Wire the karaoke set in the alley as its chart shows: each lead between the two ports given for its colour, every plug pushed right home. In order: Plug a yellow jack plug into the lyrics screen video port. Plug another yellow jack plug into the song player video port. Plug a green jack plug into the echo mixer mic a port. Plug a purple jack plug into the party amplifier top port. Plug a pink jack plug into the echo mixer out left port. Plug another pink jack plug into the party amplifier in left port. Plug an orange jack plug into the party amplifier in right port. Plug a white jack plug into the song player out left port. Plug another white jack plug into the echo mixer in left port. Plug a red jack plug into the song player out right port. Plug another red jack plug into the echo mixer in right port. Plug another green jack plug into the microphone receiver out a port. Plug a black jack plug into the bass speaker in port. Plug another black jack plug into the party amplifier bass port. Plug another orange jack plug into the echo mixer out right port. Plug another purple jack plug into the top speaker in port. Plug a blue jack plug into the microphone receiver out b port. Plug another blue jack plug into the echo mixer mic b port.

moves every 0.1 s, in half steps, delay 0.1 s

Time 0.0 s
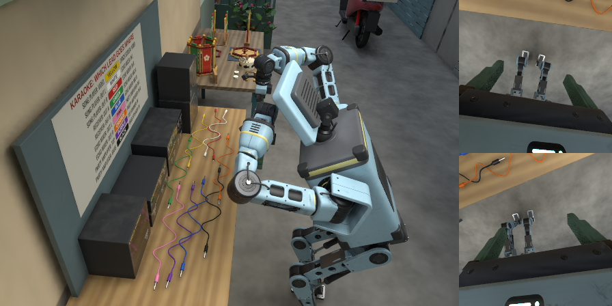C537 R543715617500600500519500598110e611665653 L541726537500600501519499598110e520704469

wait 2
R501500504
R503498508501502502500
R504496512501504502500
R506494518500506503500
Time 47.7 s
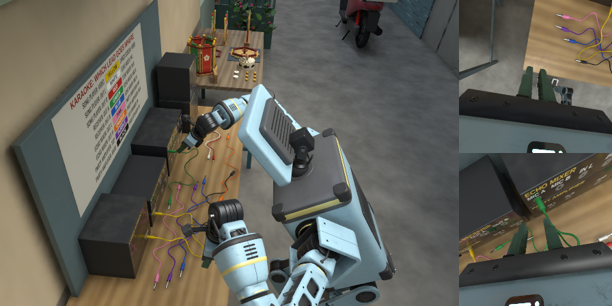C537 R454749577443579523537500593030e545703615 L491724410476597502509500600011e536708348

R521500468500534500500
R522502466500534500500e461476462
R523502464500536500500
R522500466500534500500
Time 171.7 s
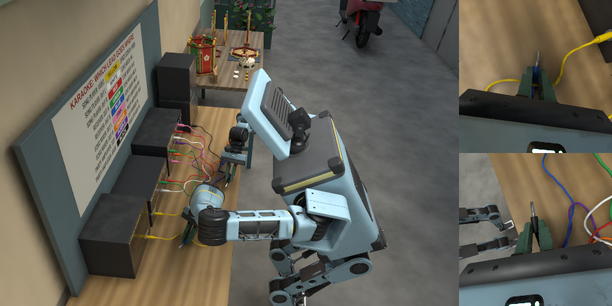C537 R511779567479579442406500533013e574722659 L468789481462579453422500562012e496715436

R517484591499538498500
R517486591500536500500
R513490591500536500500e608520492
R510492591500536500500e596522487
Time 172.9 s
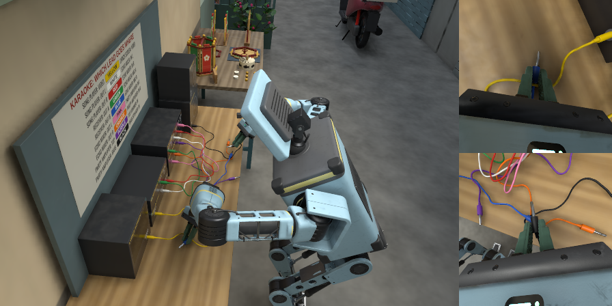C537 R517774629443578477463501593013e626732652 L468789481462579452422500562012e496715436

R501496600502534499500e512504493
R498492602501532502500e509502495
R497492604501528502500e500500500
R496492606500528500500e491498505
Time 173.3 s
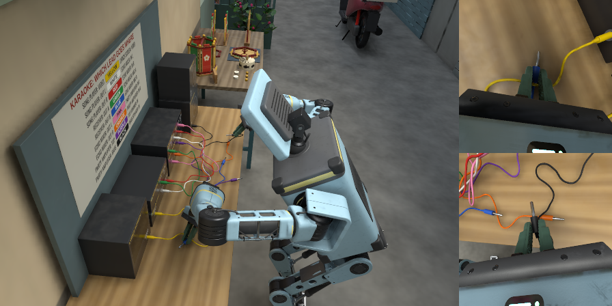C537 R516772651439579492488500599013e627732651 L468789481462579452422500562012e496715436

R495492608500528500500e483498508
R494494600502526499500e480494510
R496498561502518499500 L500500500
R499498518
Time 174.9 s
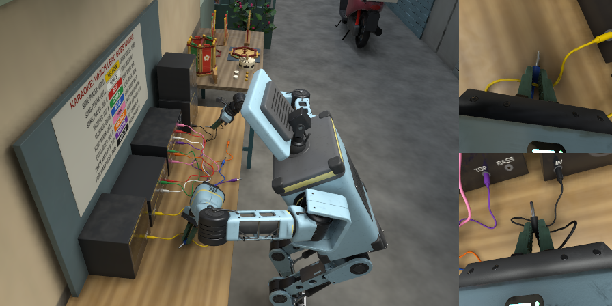C537 R484773658439579505509501600013e594724660 L468789481462579452422500562012e496715436

R438518469493498501500
R445520474491498502500
R452524477491500502500
R454526477491500502500e452494497
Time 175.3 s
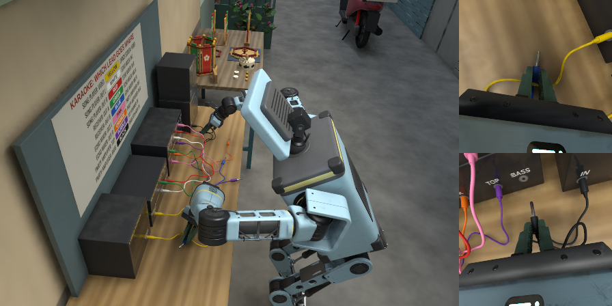C537 R471777652439579500508507599013e581723660 L468789481462579452422500562012e496715436

R456528479491498502500e451490495
R459526483491498502500e457494493
R477516490e474500495
Re493506498
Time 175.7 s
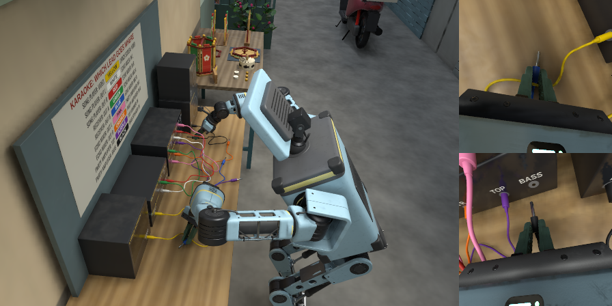C537 R463783648438578495507512599013e572722659 L468789481462579452422500562012e496715436

R500498500
hold
hold
hold
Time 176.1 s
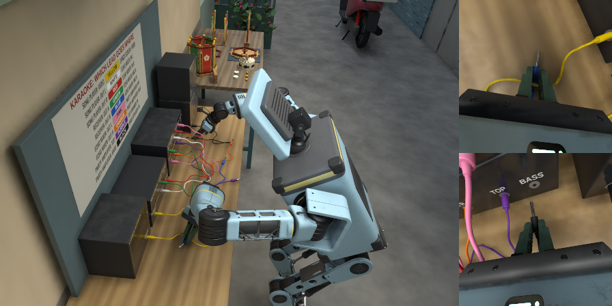C537 R463783648438578495507512599013e572723659 L468789481462579452422500562012e496715436

R489502509500500503500
R477504520
R476504518
R479500512501500502500
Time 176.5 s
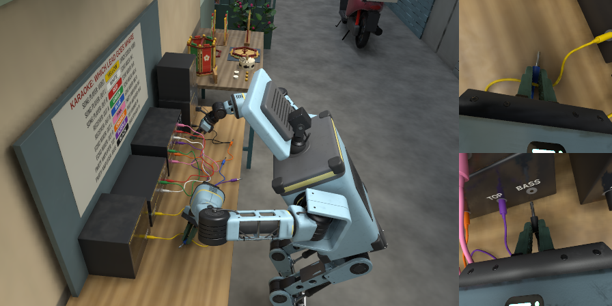C537 R459783651437578494507513599013e569723658 L468789481462579452422500562012e496715436

R488498504
hold
hold
R493500501
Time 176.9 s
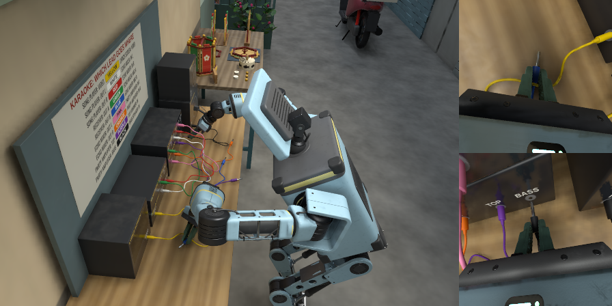C537 R458783651437577495507512599013e568723658 L468789481462579452422500562012e496715436

R484500502499500498500
R481500502
R486500501
R491500502
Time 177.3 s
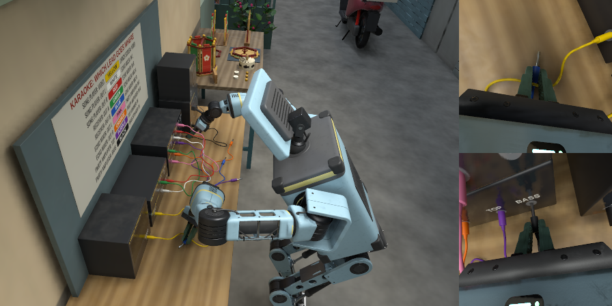C537 R454783652437578494507513599013e565723656 L468789481462579452422500562012e496715436

R496500501
hold
hold
R490500500
R480500503
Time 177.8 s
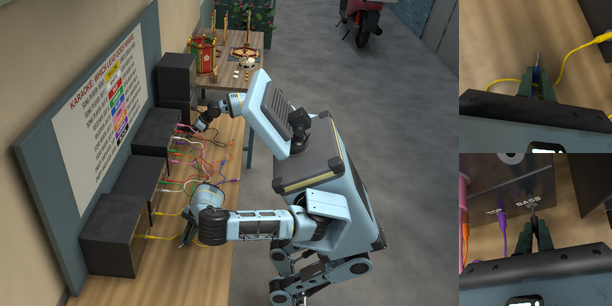C537 R454783652437578494507513599013e563723656 L468789481462579452422500562012e496715436

R474500502e473494491
R472500504
R470502503
R465502504
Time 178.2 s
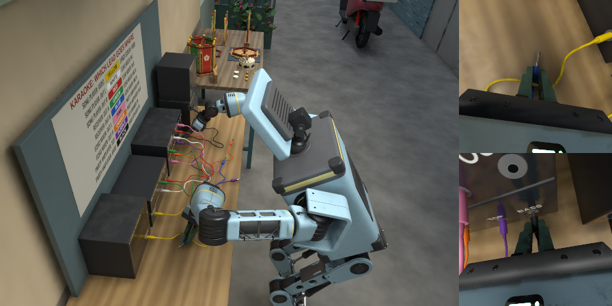C537 R450783652438578494507513599013e558723654 L468789481462579452422499562012e496715436

hold
hold
hold
R491502502
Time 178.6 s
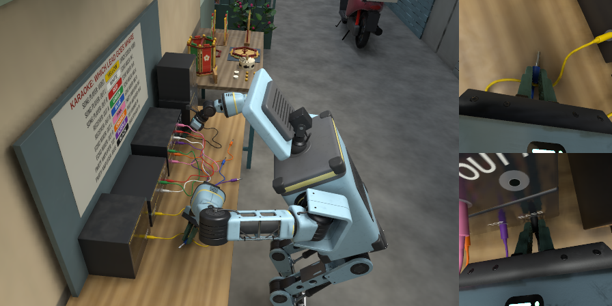C537 R448783652438579494507513599013e557723654 L468789481461579452422499562012e496715436

R500502503501502502515
R501502502501502502513
hold
R500500500
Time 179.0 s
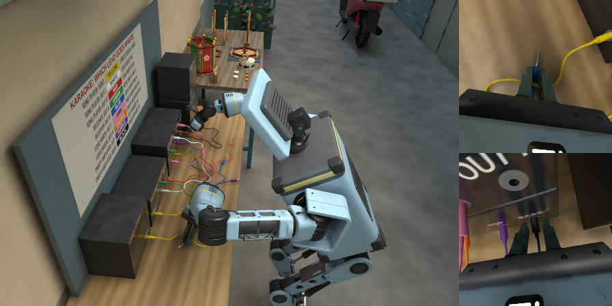C537 R448783652438578495507513599026e558723654 L468789481462579452422500562012e496715436

R503496500
R519476498
R533454497500502500505
R532436498503510500500
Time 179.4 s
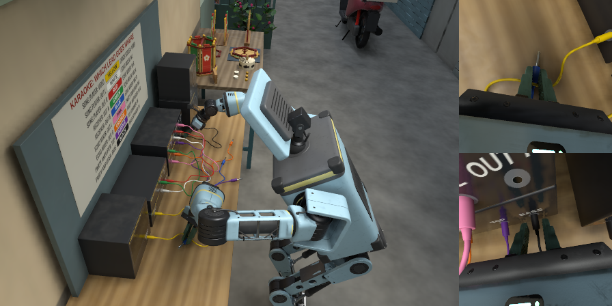C537 R452778652437578495508512599031e563721656 L468789481462579452422500562012e496715436

R523426497506518498500
R516416498508526497500e511470501 Le500498500
R512410499508532497500
R512412499509534498500
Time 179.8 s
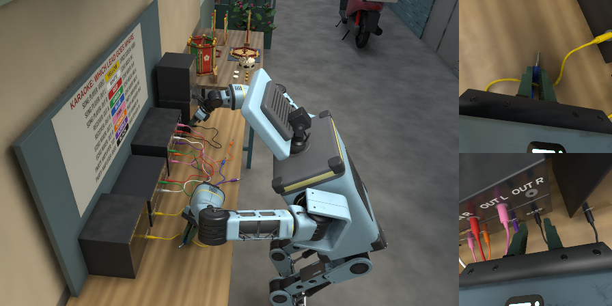C537 R456759652439578511527507596031e566716657 L468789481462579452422500562012e496715436

R517418499509534495500
R524432499508532497500
R535448496506534498500
R549470495503534498500e510484500
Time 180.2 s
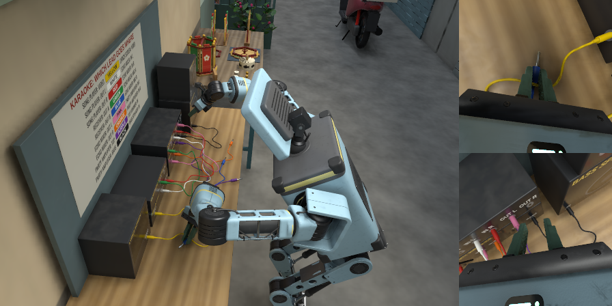C537 R461745652445578529547501588031e565712656 L468789481462579452422500562012e496715436

R559486492500534497500
R565494493499536498500
R568498490500534500500
R569502492499534498500
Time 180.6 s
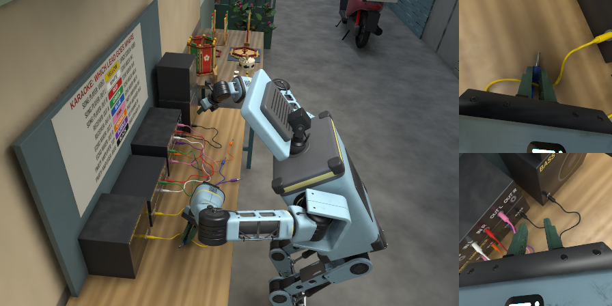C537 R476742650456578545571500570031e570711657 L468789481462579452422500562012e496715436

R569504492499536498500
R568508490499536498500
R565514490499534498500
R559526492499534498500
